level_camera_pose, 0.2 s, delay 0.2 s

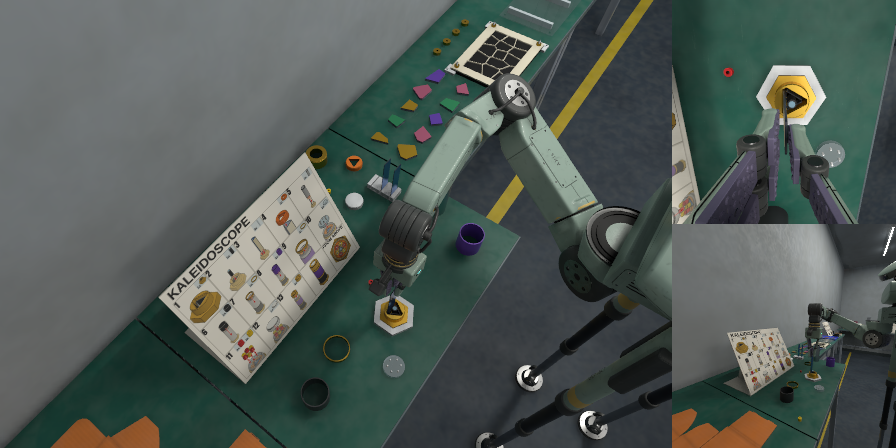R 96 944 425, 0 100 0, 80 0 -61, 7. Base. Camera 1088, -2 85 52, 100 3 0
R524736356500600500580500439007 B500500500

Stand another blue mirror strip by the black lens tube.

R524732358500600500580500439016
